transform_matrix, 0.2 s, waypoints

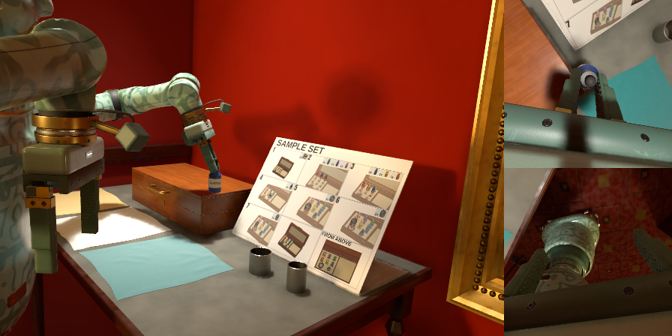R 352 -213 1009, 0 0 -100, 0 -100 0, 110. L 477 372 993, 40 -5 -92, -11 -99 0, 20. Base. Camera 556 -681 1200, 2 98 -19, 100 -1 5
right matrix: 1.000 0.000 -0.001 0.352 0.000 -1.000 -0.001 -0.213 -0.001 0.001 -1.000 1.009; gripper: 0.110
left matrix: 0.911 -0.110 0.398 0.477 -0.099 -0.994 -0.047 0.372 0.401 0.003 -0.916 0.993; gripper: 0.020
base: 0.000 0.000 0.000

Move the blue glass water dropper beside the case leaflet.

right matrix: 1.000 0.000 -0.001 0.353 0.000 -1.000 0.001 -0.213 -0.001 -0.001 -1.000 1.009
left matrix: 0.907 -0.139 0.397 0.490 -0.126 -0.990 -0.058 0.325 0.402 0.002 -0.916 0.982; gripper: 0.010
